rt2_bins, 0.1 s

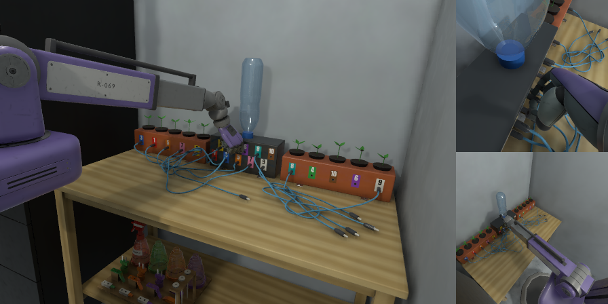R 780 -193 82, 38 33 -87, -1 -93 -36, 0, tips 14 37 104, 19 60 104, 7 32 69, -7 29 63, -17 31 56. Base. Camera -315 -615 444, 89 35 -30, 38 -92 5

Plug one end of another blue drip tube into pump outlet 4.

0 122 131 134 128 130 135 255 128 125 129 127 131 128 128 128 128 128 128 128 128 128 128 128 128 128
